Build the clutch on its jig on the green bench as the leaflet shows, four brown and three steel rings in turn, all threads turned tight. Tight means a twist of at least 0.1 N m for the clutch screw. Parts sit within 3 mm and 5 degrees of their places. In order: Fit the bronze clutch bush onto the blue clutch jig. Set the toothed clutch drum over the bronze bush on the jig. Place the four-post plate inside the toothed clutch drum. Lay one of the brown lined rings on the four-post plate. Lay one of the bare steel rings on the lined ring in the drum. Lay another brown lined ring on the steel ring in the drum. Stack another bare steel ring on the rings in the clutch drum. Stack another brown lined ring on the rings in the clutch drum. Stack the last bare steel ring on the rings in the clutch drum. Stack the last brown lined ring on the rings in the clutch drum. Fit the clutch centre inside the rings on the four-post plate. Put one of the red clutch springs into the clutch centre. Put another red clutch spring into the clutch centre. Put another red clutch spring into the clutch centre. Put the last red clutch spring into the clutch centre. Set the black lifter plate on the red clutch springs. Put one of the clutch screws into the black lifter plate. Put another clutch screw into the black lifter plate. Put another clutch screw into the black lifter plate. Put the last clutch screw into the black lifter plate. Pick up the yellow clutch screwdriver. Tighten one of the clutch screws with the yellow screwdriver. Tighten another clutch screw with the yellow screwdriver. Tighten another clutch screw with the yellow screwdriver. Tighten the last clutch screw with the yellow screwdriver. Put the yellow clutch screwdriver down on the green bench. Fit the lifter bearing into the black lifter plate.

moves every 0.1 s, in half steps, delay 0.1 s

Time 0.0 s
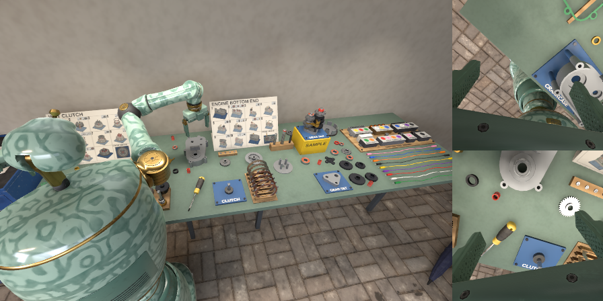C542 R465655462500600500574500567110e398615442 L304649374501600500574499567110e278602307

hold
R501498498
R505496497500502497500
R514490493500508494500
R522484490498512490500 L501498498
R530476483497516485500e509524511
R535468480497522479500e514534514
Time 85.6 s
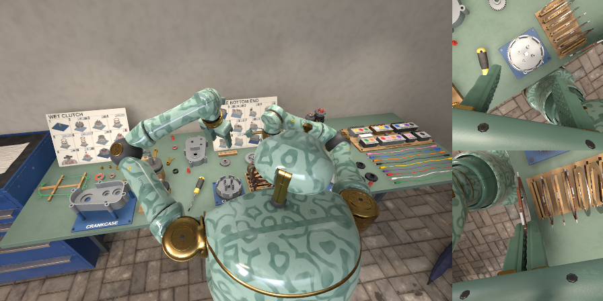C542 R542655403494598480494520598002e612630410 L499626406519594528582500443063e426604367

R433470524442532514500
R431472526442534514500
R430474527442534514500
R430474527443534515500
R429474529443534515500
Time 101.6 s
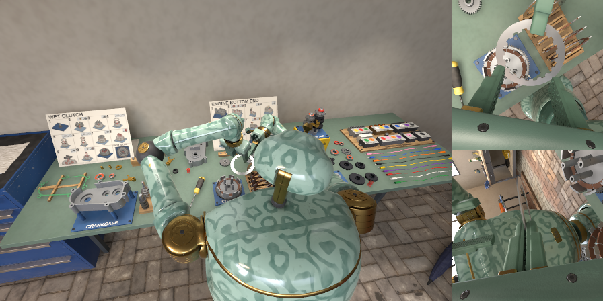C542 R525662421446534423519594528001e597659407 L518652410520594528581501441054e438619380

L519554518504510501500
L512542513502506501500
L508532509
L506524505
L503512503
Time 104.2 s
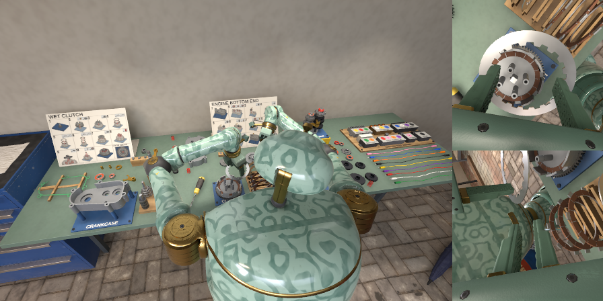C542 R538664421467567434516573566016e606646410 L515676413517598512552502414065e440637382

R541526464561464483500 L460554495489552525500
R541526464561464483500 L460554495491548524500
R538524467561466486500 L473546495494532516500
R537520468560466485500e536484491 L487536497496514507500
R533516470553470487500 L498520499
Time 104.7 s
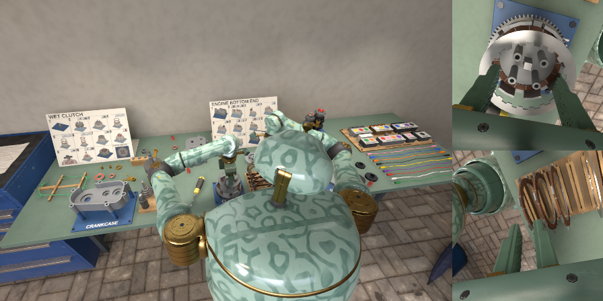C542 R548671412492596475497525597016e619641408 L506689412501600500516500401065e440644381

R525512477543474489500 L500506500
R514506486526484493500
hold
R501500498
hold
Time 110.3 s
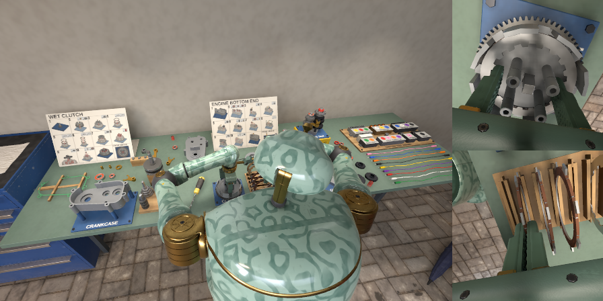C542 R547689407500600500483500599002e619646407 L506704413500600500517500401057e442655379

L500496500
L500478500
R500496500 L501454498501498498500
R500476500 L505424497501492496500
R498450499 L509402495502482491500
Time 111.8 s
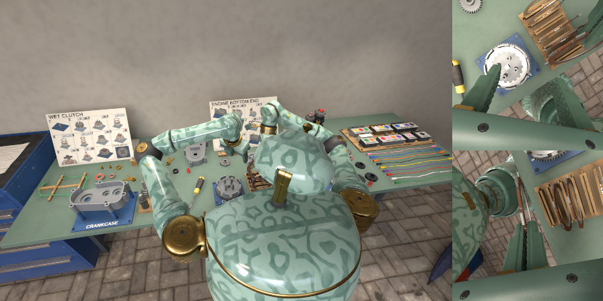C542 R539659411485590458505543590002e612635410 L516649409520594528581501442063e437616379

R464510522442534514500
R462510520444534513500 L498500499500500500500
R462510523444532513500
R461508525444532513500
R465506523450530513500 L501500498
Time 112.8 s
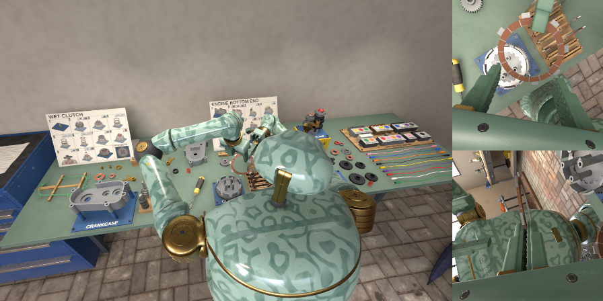C542 R525662421446534423520594528002e598658407 L516649409519594528582500442063e437615379

L500502500501498498500
L506516505498488496500
L511530512496478492500
L516542516493470489500
L517548517492466488500
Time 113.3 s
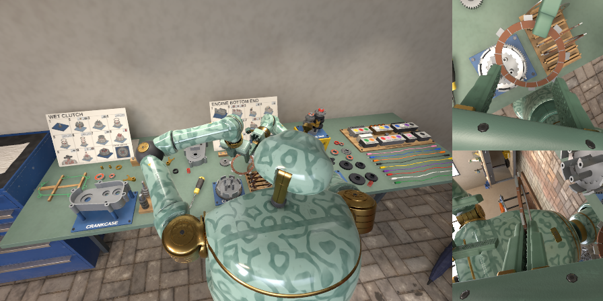C542 R525662421446534423520594528002e598658407 L518653411520594528587496451063e438617380

L516546516493468489500
L514544514495472491500
L511538512498482493500
L508528509
L505516504
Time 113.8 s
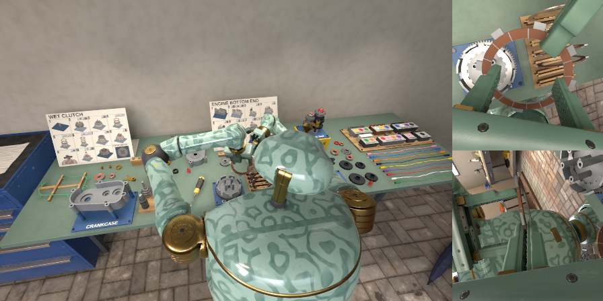C542 R525662421446534423520594528002e598658407 L522665415521594528595487473063e440623382

L502504501500500500524
hold
L500496497
hold
hold
hold
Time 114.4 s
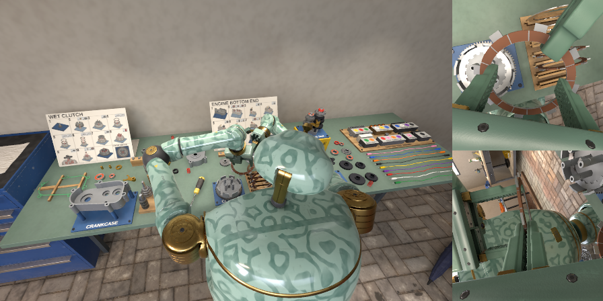C542 R525662421446534423520594528002e598658407 L522666415521594528595487473070e440625382

R501500498500500500514
hold
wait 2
R502498501
R510490516
R523482532
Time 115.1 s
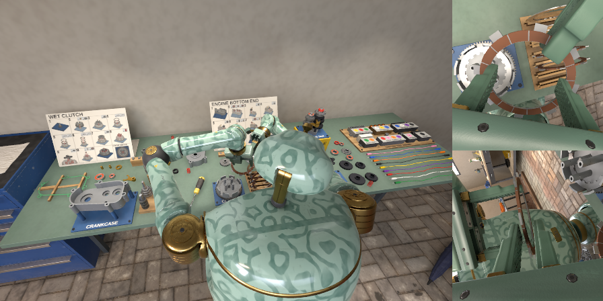C542 R525662421446534423520594528016e598658407 L522666415521594528595486473070e440625382

R529480537
R527484533503500500500 L498502499500498500500
R526500519519490495500 L488516498495490503500
R525516508539478491500 L474532497487482510500e502506501
R529526503552470488500 L457554492476470513500
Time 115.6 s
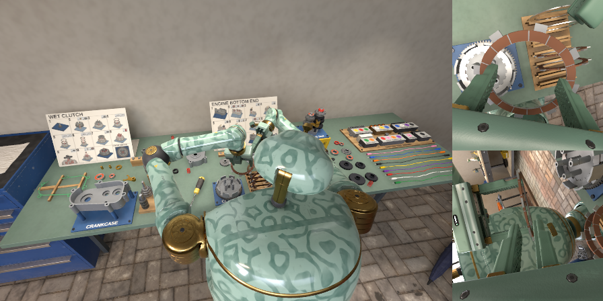C542 R531659429449539423520592533016e599647410 L521667415520594527596487476070e440625382

R532528506558468486500 L447572489469462515500
R533530507563466485500 L441580489466458516500
R533530507563464485500 L447576489467460511500
R533530510561464483500 L465560492478474508500
R532526511561466483500 L484544494489488504500
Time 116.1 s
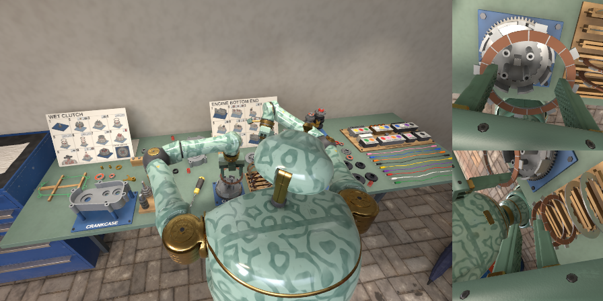C542 R539667430475579443512561579016e604637411 L508685413502600505599497510071e440628382

R531524513563466485500 L497522497
R531522513561466486500
R525518513553470487500
R521514510543474489500e526502493
R512508505526484493500 L500500500
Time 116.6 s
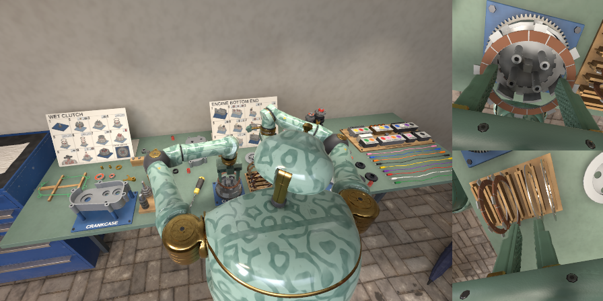C542 R547674434497599489489511599016e613633410 L506691412501600500599499515071e440630382

hold
hold
hold
hold
hold
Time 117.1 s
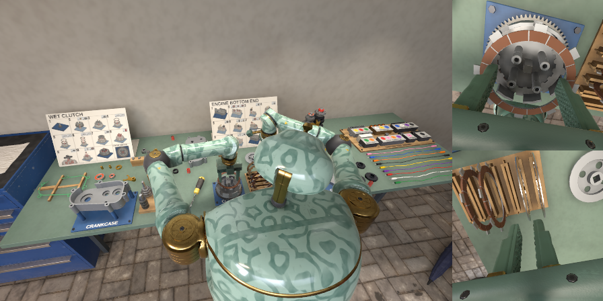C542 R548675435500600500482500598016e615634409 L506691413501600500599499515071e440631382

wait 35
R488514498 L500514497500504500500
R479530498500502500500 L500530497498508499500
R473542495 L500534497498508499500
R473544495 L500528500
R484540497 L501524498
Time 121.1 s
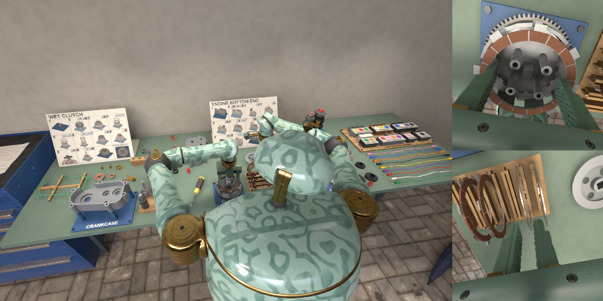C542 R544680434500600500483500599016e612637410 L506696412501600499599499511071e440634382

R494536498 L501524498
R500532497 L501522498
R501530498 L500520500
hold
R501506498500500500484
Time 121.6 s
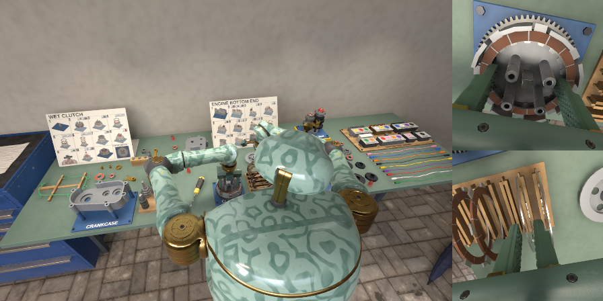C542 R542689434500600500483500599016e611643410 L506702412501600499599499511071e440638382

L501498498500494500500
L500500497500488500500
hold
R500496500 L500498500500496500492
R500476500
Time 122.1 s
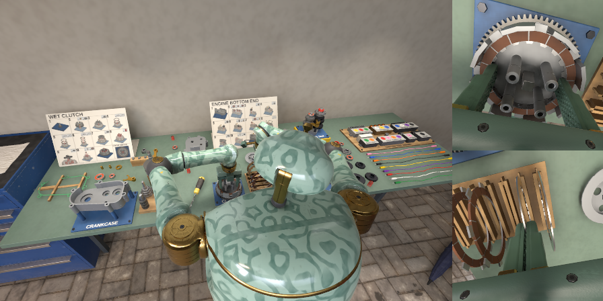C542 R542690434500600500483500599001e611643409 L506703412501600499599499516071e440638382

R499450502 L500496500e500504500
R497416500 L500478497e497492500
R497392497500502500500 L500456497502502501500e499474502
R495392493492506504500 L504424498504510501500e499452502
R492410488482510506500 L508402496509520502500e502438501
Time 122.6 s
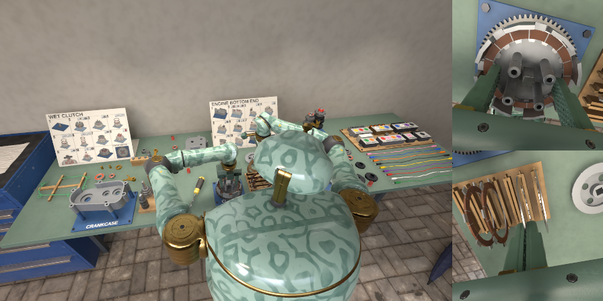C542 R542675434500600500484500599001e610634411 L506698412501600500599499516063e440636382

R487436484471516507500 L515390494517534501500e497438497
R481458482462520508500 L521390494523548501491
R477478478451526511500 L525392492525556498500
R472490474446532515500 L527394489525558495500
R472502474442534514500 L527396489524558494500
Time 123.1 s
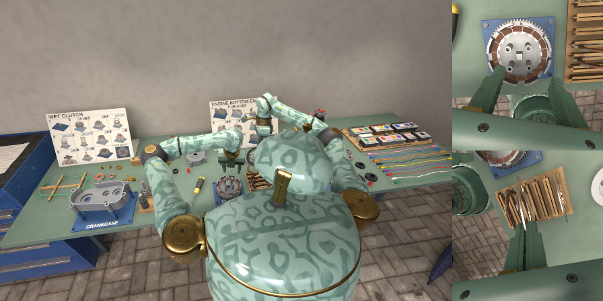C542 R538660430492596472498527596001e604627411 L510671411503599515598499483054e439621381

R471506476442532514500 L526404491522554492500
R470508477442532514500 L522424492518542491500e492492494
R470508477443534515500 L515448494511528493500e497498497
R468508479443534515500 L508474496505514497500e500502500
R470508480443532515500
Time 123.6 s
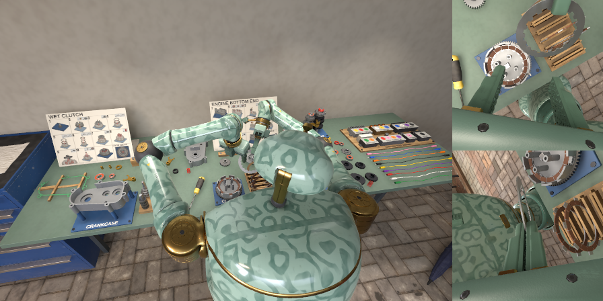C542 R531660424467568434517573566001e600641411 L516650409519594528583500444054e437616379

R473504485448528512500
R479504488458522509500
R488500493476514506500
R495500496
hold
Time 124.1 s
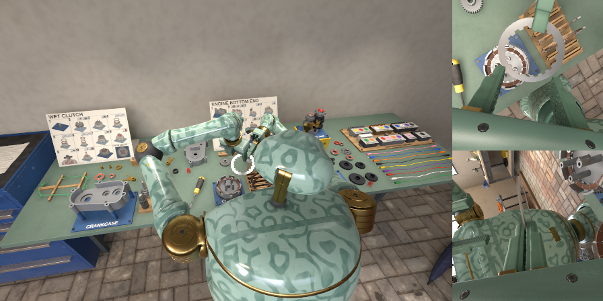C542 R525662421446534423520594528001e598658407 L516649409520594528582500442054e437616379

hold
L506514505502504501500
L512530510502506501500
L517548517502510501500
L519558521503512500500
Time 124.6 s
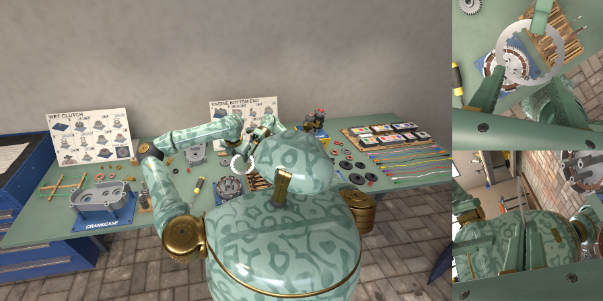C542 R525662421446534423520594528001e598658407 L518652410520594528580501441054e438619380

L517554520504510501500
L513542516503506503500
L509530511502504501500
L508524506
hold
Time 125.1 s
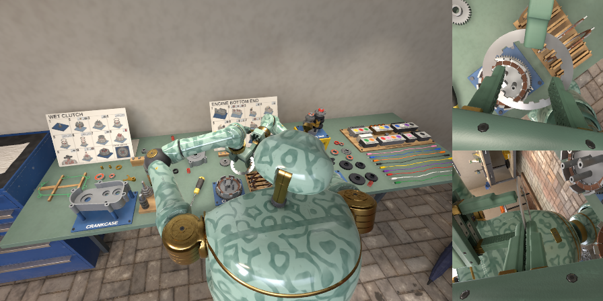C542 R525662421446534423520594528001e598658407 L521664415521594528576503435054e441629383

L500504500500500500524
hold
L500498497
hold
hold
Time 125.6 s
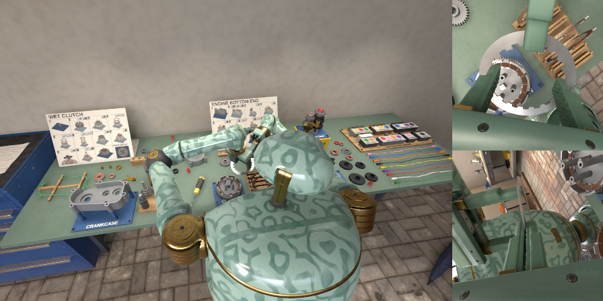C542 R525662421446534423520594528001e598658407 L522666415521594528576503435065e441631383

hold
R501498498500500500515
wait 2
R500500500
R502498501
R511492515
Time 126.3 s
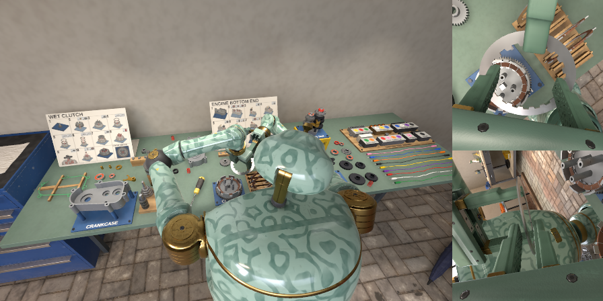C542 R525662421446534423520594528016e598658407 L522666415521594528576503435065e441630383

R524484531
R529480537
R525484532503498500500 L498500499500502500500
R526498509519490495500 L490512497495514503500
R529514488539478491500 L480528493489528509500e493530496
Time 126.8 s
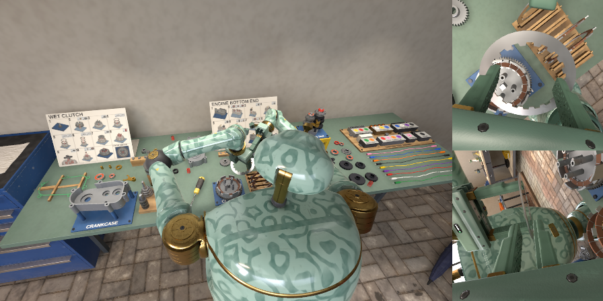C542 R531659428447536423520593530016e598650410 L522666415521594528575503433065e441631383

R535526474553470487500 L471544491486540514500
R537530471558466486500 L464554490485546518500
R540528471561464486500 L460556492484550523500
R539528473561466483500e542484496 L460554492485552524500
R538526474561466483500 L460554492488552524500
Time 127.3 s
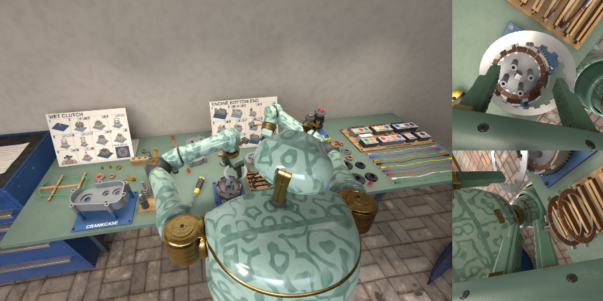C542 R540666422473575440513565575016e608643410 L513679413513599508543501410065e440638382

R538524477560464485500 L461554493491546524500
R536522478561464486500 L473546495494532516500
R536522478560466485500 L488536498498514509500
R530518480553470487500 L497520497500504503500
R524512484543474489500
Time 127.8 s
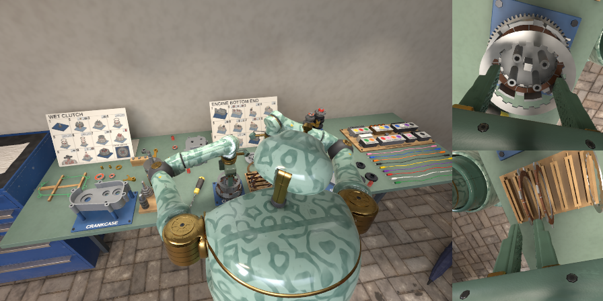C542 R549672416496599485492515599016e619639408 L506691412500600500516500401065e440644382

R513506490526484493500
L500498500
hold
hold
hold
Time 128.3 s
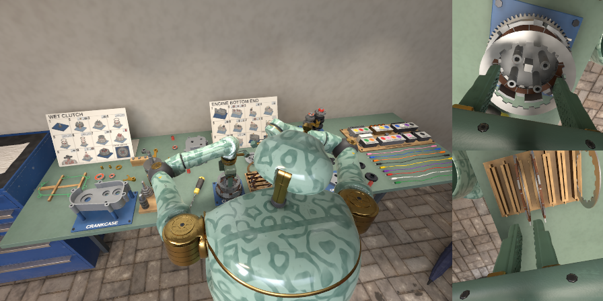C542 R552674415500600500483500598016e622637407 L506691412501600500516500401065e440645381

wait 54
R498502499 L501502498
R491514498 L501514498
R480530496 L501528498499500502500e505526497
R475540495 L500532500
R475544495500502500500 L500528500
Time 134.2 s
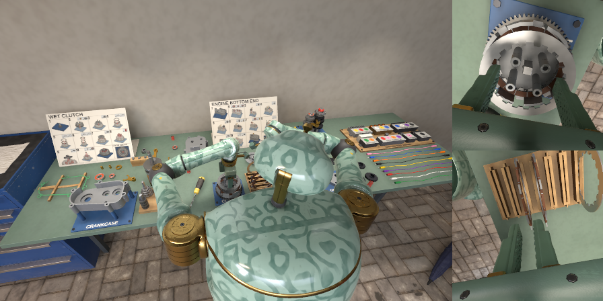C542 R550677414500600500483500598016e620639408 L506694412500600500516500401065e441647381

R485542496 L501524498
R493538496 L501524498
R498532499 L501522498
R500528500 L501518498
R500516500
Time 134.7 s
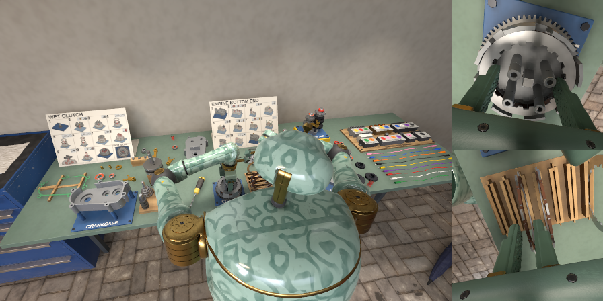C542 R546687414500600499484500599016e617645408 L506701412500600500516500401065e442653380

R501504498500500500484 L500502500500500500492
hold
L501500496
hold
L501496496
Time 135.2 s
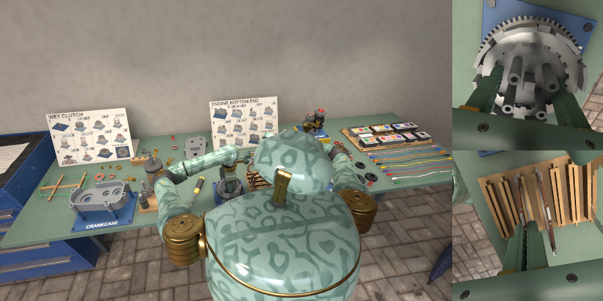C542 R546689414500600499483501599002e618647407 L506702413500600500516500401058e442654380

L503478497
R500496500 L501454498500498500500
R500476500 L505424497501490496500
R498450499 L509402495502478491500e491438508
R498416499 L518392491506462484500
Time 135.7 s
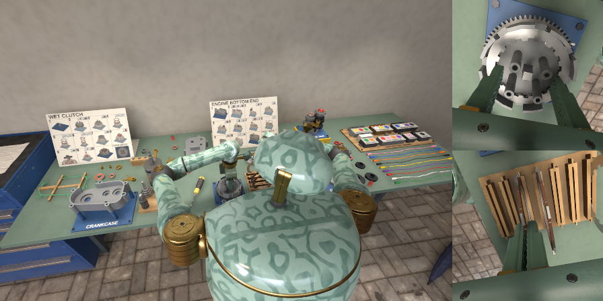C542 R546688414500600499483501599002e618646407 L507694412501600500518500402057e441647381

R497394497500500500500 L525392489508450478506
R494396498490504502500 L527394489512442476500
R490412499482510506500 L526394491514442478500
R485438503471516507500 L525396492515442479500
R478460505462522508500 L522402492515446482500e499428492
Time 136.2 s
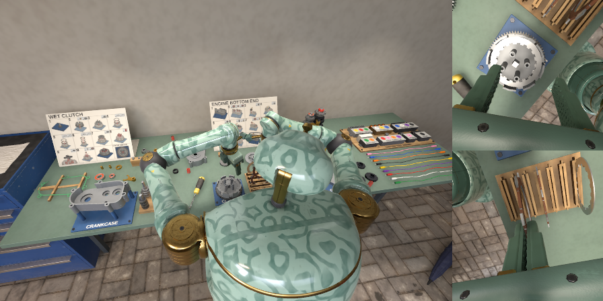C542 R545665414498600493487506599002e615631409 L513666410516598513558501419063e437629381

R472480505451528511500 L516424493512458486500e499444492
R468492507446532515500 L511448496508472491500e507460495
R465502507443532515500e469556503 L507474498504486495500
R464508509443532515500 L504490498
R464512509444532513500 L500498500501500498500
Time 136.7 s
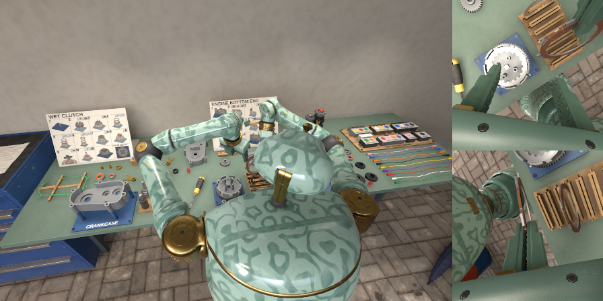C542 R538659416483587454507548587002e608637411 L516649409520594527582500442063e437615379

R464508512444534513500 L500498500
R464508512442534514500
R466508513443532515500
R468506513450528513500
R473504511461524509500
